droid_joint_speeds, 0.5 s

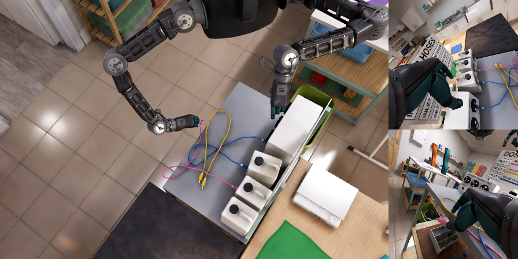R joints 31 76 -84 95 -24 52 58, 273 -290 42, -13 43 -89, 10 90 42, 15, tips 15 26 125, 15 68 126, 7 44 74, -10 40 66. L joints 102 33 -92 121 66 -76 73, 463 -2 407, 1 -1 -100, -94 34 -2, 41, tips 15 -8 124, 15 -85 125, 7 -43 74, -10 -40 66. Torso joints 526. Base. Camera 984 -396 1638, -39 6 -92, 26 96 -5

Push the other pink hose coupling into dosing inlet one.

[-0.03, -0.04, -0.01, -0.05, 0.01, 0.01, -0.04, 0.84, 0.000, 0.000, 0.000, 0.000, 0.000, 0.000, 0.000, 0.000, 0.000, 0.000, 0.000, 0.000, 0.00, 0.00, 0.00, 0.00, 0.00, 0.00, 0.00, 0.57, 0.000, 0.000, 0.000, 0.000, 0.000, 0.000, 0.000, 0.000, 0.000, 0.000, 0.000, 0.000, 0.000, 0.000, 0.000, 0.000]
